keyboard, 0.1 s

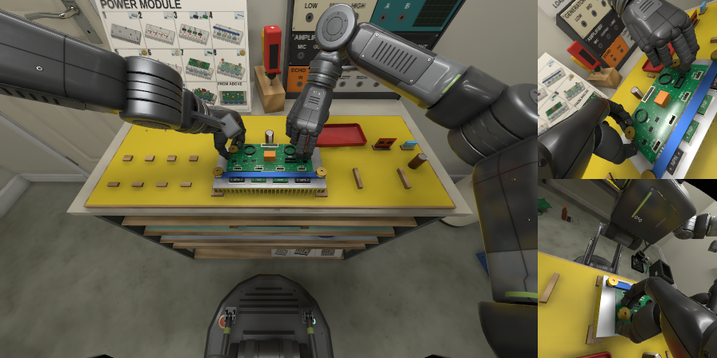R 96 333 303, 0 100 0, -42 0 -91, 29, tips 15 24 125, 24 69 126, 7 69 126, -10 40 66, -21 39 59. L -91 334 303, 0 100 0, -43 0 -90, 29, tips 15 -25 125, 24 -68 125, 6 -68 125, -10 -40 66, -22 -39 59. Base. Head 0 45. Camera 411, 0 84 54, 100 0 0

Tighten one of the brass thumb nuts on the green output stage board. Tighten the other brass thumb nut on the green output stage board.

R> q9 x1 L> q9 x1
